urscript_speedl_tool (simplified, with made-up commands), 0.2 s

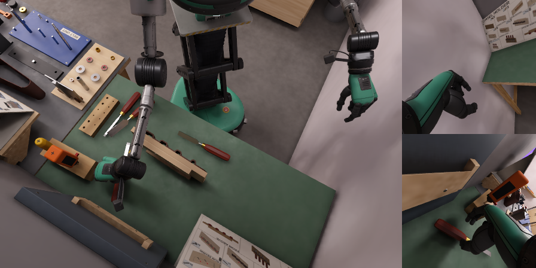R -272 841 125, 0 100 0, -99 0 13, 44, tips 15 17 124, 24 76 125, 7 76 125, -10 40 66, -22 40 59. L 499 701 324, 5 97 -26, -18 26 95, 19, tips 15 -23 125, 15 -71 125, 6 -44 74, -10 -40 66, -22 -39 60. Base. Camera 1732, 3 94 33, 100 -4 0

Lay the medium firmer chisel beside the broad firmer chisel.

right: speedl(in_tool([0.014, -0.005, 0.182, 0.00, 0.00, 0.00]), a=5)
right: rq_move(137)
right: set_thumb([0.000, 0.000, 0.000])
right: set_index([0.000, 0.000, 0.000])
right: set_middle([0.000, 0.000, 0.000])
right: set_ring([0.000, 0.000, 0.000])
right: set_little([0.000, 0.000, 0.000])
left: speedl(in_tool([0.000, 0.000, 0.000, 0.00, 0.00, 0.00]), a=5)
left: rq_move(203)
left: set_thumb([0.000, 0.000, 0.000])
left: set_index([0.000, 0.000, 0.000])
left: set_middle([0.000, 0.000, 0.000])
left: set_ring([0.000, 0.000, 0.000])
left: set_little([0.000, 0.000, 0.000])
set_base([0.000, 0.000, 0.00])
